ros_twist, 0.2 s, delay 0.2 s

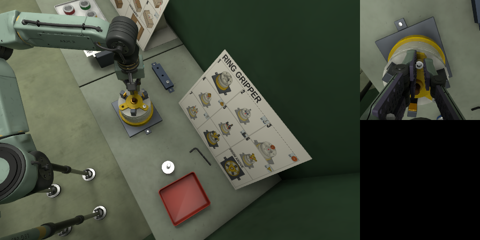R 601 176 131, 1 0 -100, 96 -27 1, 10. Base. Camera 537 -190 760, 24 27 -93, 90 -42 11

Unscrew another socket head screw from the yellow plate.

twist: {linear: {x: 0.000, y: 0.002, z: 0.000}, angular: {x: -0.01, y: 0.01, z: 1.82}}
gripper: {position: 0.000}
cmd_vel: {linear: {x: 0.000, y: 0.000}, angular: {z: 0.00}}
